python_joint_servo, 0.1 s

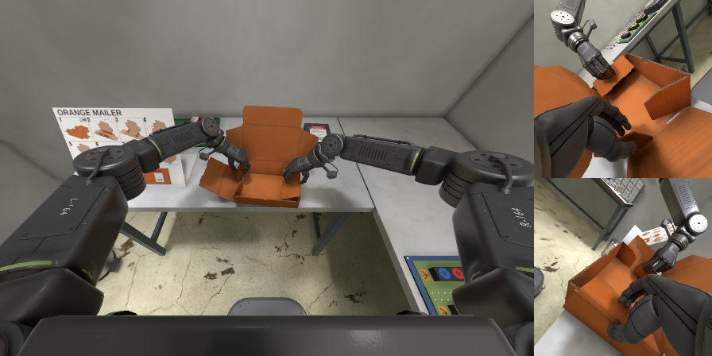R joints 80 40 -101 85 114 -44 -53, 530 -107 924, 0 0 -100, 11 99 0, 35, tips 13 16 104, 18 63 105, 4 64 105, -11 59 102, -23 60 92. L joints 77 24 -97 51 127 -64 -83, 592 106 913, -1 0 -100, 11 99 0, 17, tips 13 -23 105, 20 -52 105, 5 -52 106, -8 -33 55, -18 -33 50. Torso joints 788. Base. Head 0 52. Camera 130 0 1452, 62 0 -79, 0 -100 0
right.servo_j([1.390, 0.698, -1.767, 1.485, 1.984, -0.775, -0.932])
right.gripper.move(0.035)
right.move_thumb(0.013, 0.016, 0.104)
right.move_index(0.018, 0.063, 0.105)
right.move_middle(0.004, 0.064, 0.105)
right.move_ring(-0.011, 0.059, 0.102)
right.move_little(-0.023, 0.060, 0.092)
left.servo_j([1.341, 0.412, -1.695, 0.883, 2.223, -1.111, -1.449])
left.gripper.move(0.017)
left.move_thumb(0.013, -0.023, 0.105)
left.move_index(0.020, -0.052, 0.105)
left.move_middle(0.005, -0.052, 0.106)
left.move_ring(-0.008, -0.033, 0.055)
left.move_little(-0.018, -0.033, 0.050)
torso.move(0.788)
base.move(0.000, 0.000, 0.000)
head.move(-0.001, 0.900)

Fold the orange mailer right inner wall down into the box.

right.servo_j([1.388, 0.696, -1.768, 1.482, 1.984, -0.775, -0.935])
right.gripper.move(0.034)
right.move_thumb(0.013, 0.017, 0.104)
right.move_middle(0.004, 0.064, 0.106)
right.move_little(-0.023, 0.061, 0.092)
left.servo_j([1.341, 0.411, -1.695, 0.881, 2.224, -1.112, -1.450])
left.gripper.move(0.008)
left.move_thumb(0.013, -0.028, 0.105)
left.move_index(0.020, -0.047, 0.105)
left.move_middle(0.005, -0.046, 0.106)
